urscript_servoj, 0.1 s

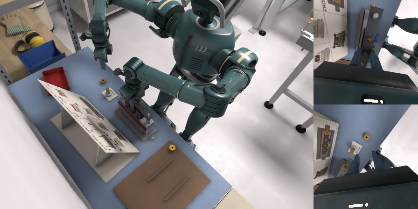R joints 104 65 -93 118 -80 96 -80, 389 -272 158, 1 0 -100, -72 -69 -1, 36. L joints 113 13 -103 94 -68 82 -13, 419 -1 168, 0 1 -100, -100 0 0, 26. Torso joints 370. Base. Camera 759 438 984, -41 -38 -83, -74 67 6
servoj([1.8226, 1.1329, -1.6222, 2.0641, -1.3996, 1.6680, -1.4011]) # right
rq_move(172) # right
servoj([1.9772, 0.2350, -1.7958, 1.6457, -1.1824, 1.4365, -0.2339]) # left
rq_move(195) # left
set_torso([0.370])
set_base([0.000, 0.000, 0.0000])

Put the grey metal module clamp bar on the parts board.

servoj([1.8232, 1.1346, -1.6218, 2.0665, -1.3994, 1.6683, -1.4002]) # right
servoj([2.0017, 0.2368, -1.7734, 1.6324, -1.1576, 1.4681, -0.2410]) # left
rq_move(213) # left
